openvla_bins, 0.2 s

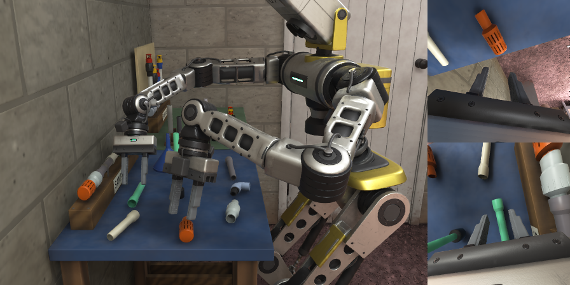R -216 103 1089, 0 98 -18, -100 1 3, 40. L -67 146 854, -18 98 1, 81 15 -57, 40. Base. Camera 472, -2 -96 -29

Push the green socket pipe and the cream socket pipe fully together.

128 128 128 128 128 128 92 91 129 144 121 110 127 92 128 128 128
